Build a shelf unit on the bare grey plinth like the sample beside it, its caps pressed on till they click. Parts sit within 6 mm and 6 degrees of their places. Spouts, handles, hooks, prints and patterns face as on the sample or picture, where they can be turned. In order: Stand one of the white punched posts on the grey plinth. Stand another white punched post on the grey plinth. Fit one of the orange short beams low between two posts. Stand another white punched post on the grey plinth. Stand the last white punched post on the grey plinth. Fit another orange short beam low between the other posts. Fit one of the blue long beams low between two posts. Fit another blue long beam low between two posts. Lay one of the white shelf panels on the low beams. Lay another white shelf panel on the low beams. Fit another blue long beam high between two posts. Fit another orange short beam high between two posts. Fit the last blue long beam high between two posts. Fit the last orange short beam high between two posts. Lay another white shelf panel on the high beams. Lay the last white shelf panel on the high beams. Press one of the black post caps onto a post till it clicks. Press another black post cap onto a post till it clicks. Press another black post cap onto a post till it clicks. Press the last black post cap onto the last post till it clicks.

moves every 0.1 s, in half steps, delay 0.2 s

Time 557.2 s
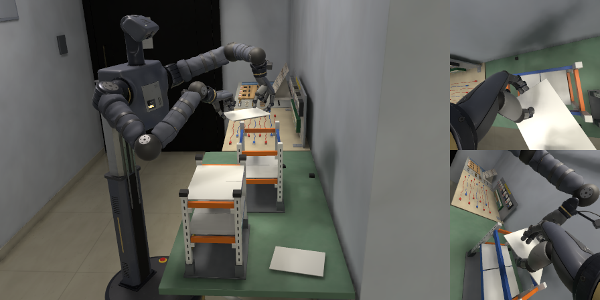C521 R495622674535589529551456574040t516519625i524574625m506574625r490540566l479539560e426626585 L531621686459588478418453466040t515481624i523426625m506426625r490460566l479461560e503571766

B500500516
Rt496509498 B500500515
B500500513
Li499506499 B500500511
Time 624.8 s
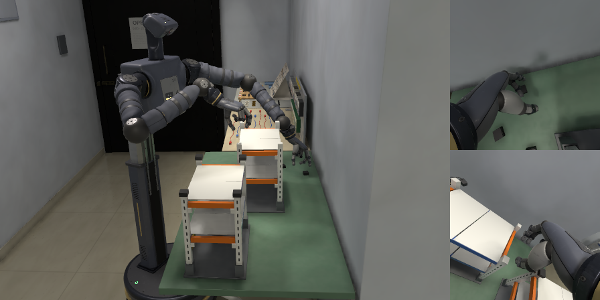C521 R507629646522598500597478494040t515519625i524574625m506574625r490540566l479539560e412617603 L583710734484593468403478486090t517505625i524394624m506406626r490462564l479462558e523617799

Lt499504499m500491500r500499501l500499501
Lr500499501
hold
L500500500502500500500t500494501i500511501m500506499r500499501
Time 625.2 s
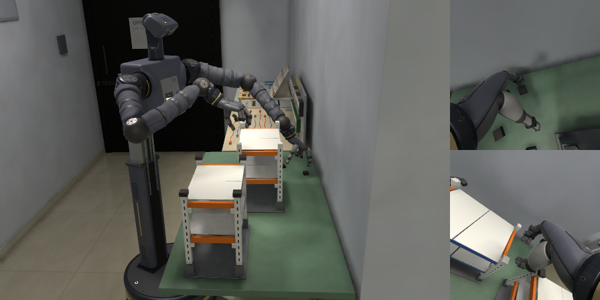C521 R507629646522598500597478494040t515519625i524574625m506574625r490540566l479539560e412617603 L583710734484593468403478486096t515512623i524394624m506394626r490461565l479461559e523617799

L502500500506500497500t500489501i500516501m500512499
L508498501509502494500t500487501i500514501m500512500
L517498505515506492500t500488500i500512500m500513500
L526500508520508487500t500488500i500512500m500513500
L532500511526510484500t500488500i500511500m500512500
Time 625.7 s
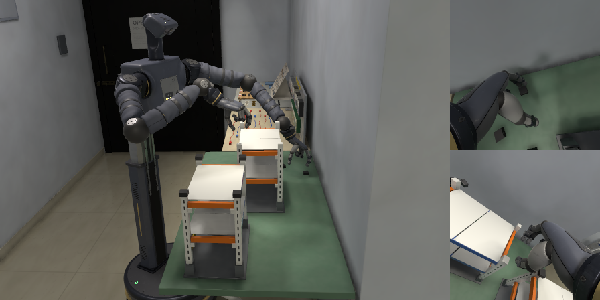C521 R507629646522598500597478494040t515519625i524574625m506574625r490540566l479539560e412617603 L585710735487596475402483487072t515498625i524412626m506408625r490460566l479461559e524617797

L534500511528510483500t500488500i500505500m500512500
L532504509526508486500t500491500i500505500m500505500
L523514506520504489500t500497500m500505500
L511528502513502494500t500497500
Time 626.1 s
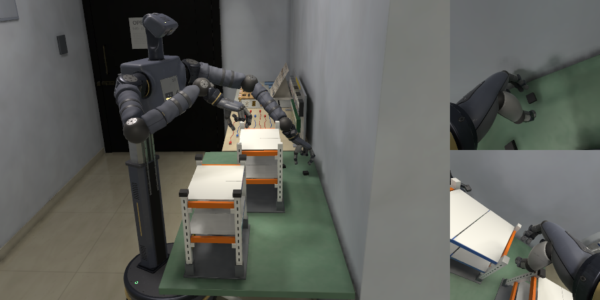C521 R507629646522598500597478494040t515519625i524574625m506574625r490540566l479539560e412617603 L592711738497600494400496491045t515483624i524423626m506423625r490460566l479461559e525618790

L502534502506502497500t500497500i500502500m500503500
L500528502t500499500i500501500m500501500
L500516500
hold
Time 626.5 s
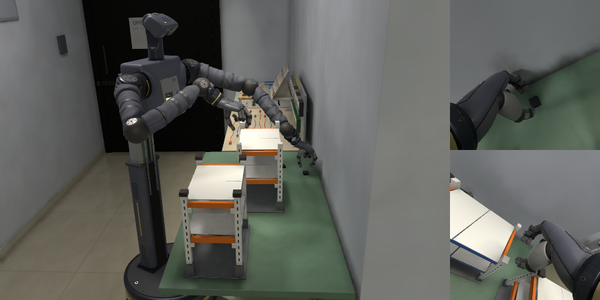C521 R507629646522598500597478494040t515519625i524574625m506574625r490540566l479539560e412617603 L594717739500600500400500493039t515480625i524426626m506426625r490460566l479461559e524622785

hold
hold
L500508500502500500500
L498518500
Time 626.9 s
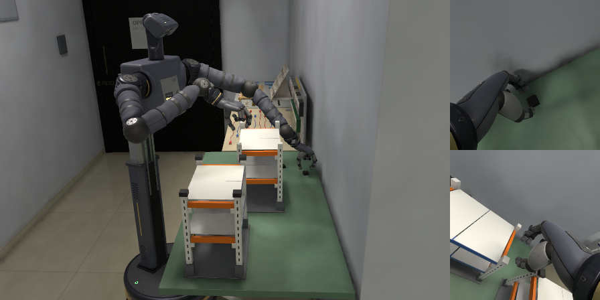C521 R507629646522598500597478494040t515519625i524574625m506574625r490540566l479539560e412617603 L594718739500600500400500493040t515481625i524426626m506426625r490460566l479461559e524623785

L498528500
L500528500e497514480
L500522500
L500512500
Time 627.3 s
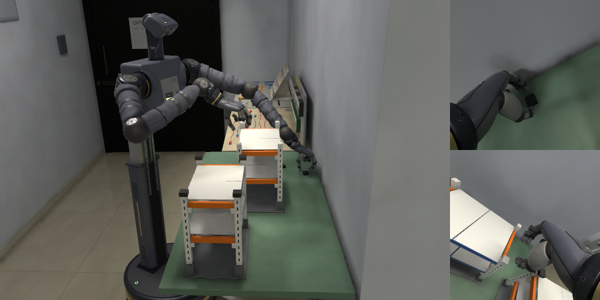C521 R507629646522598500597478494040t515519625i524574625m506574625r490540566l479539560e412617603 L594723739500600501400500493040t515481625i524426626m506426625r490460566l479461559e523626782

hold
hold
hold
Lt500492500i500509500m500508500
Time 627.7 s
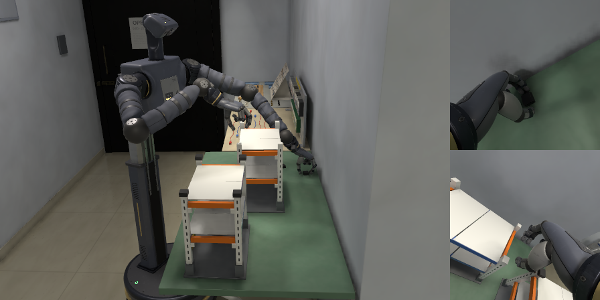C521 R507629646522598500597478494040t515519625i524574625m506574625r490540566l479539560e412617603 L594725739500600501400500493040t515481625i524426626m506426625r490460566l479461559e523627781

Lt500488500i500512500m500511500
Lt500498500i500501500m500501500
Lt501492498i499504499m500503499r500500499l500500499
L500500500t501485496i499507498m500506498r500500497l501500497
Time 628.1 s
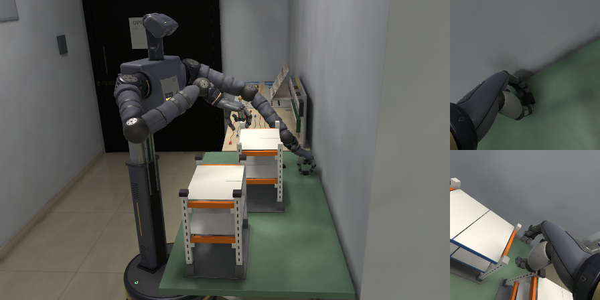C521 R507629646522598500597478494040t515519625i524574625m506574625r490540566l479539560e412617603 L594725739500600501400500493026t515474625i524434626m506433625r490460566l479461559e523627781

Lt502479494i499512497m500511497
Lr500500497l501499497
Lr500500497
Ll500500498
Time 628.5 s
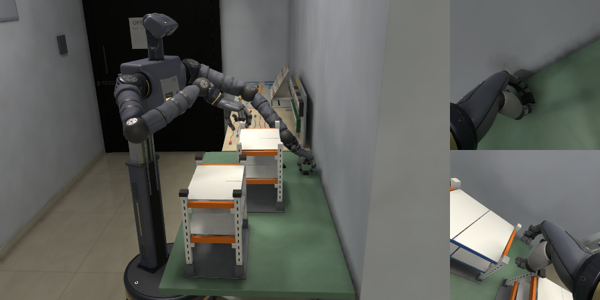C521 R507629646522598500597478494040t515519625i524574625m506574625r490540566l479539560e412617603 L594725739500600501400500493022t515472624i524435625m506434625r491460562l479460556e523627781

Lr500500497l500500498
Ll500500498
Lr499499497l500499498
hold
L500498500
L500496500r500499499l500499499
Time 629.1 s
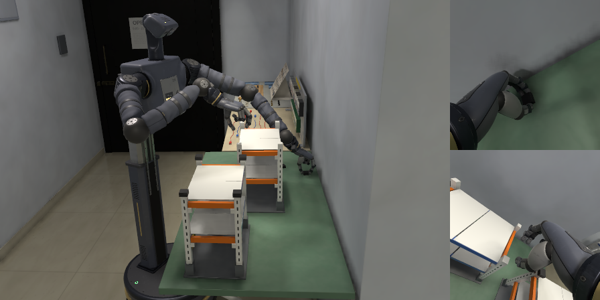C521 R507629646522598500597478494040t515519625i524574625m506574625r490540566l479539560e412617603 L594725739500600501400500493022t515472624i524435625m506434625r490459558l479460553e523627781

L500490500
L500482498
L499470496r500499499l500499499
L494456491
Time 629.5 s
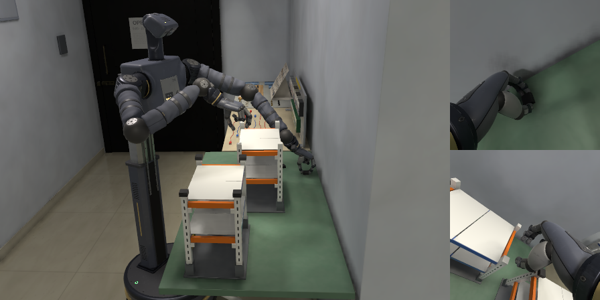C521 R507629646522598500597478494040t515519625i524574625m506574625r490540566l479539560e412617603 L594723739500600501400500493022t515472624i524435625m506434625r490459557l478459552e524625782

L493446481501508504500
L492440473501522508500
L488434465504532510500e512452514
L485430460504534510500e512450510
